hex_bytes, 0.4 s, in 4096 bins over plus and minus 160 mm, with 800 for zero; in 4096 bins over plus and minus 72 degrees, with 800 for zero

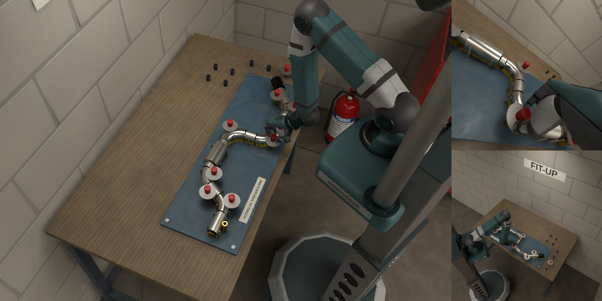R 184 1227 985, 0 100 1, -68 0 73, 16, tips 16 25 125, 15 69 126, 7 44 68. Base. Camera 2162, 0 80 60, 100 0 0

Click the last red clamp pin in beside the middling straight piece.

7FE7FF73E800800800CFC7F87EE80080480E8018017FD80F800800800
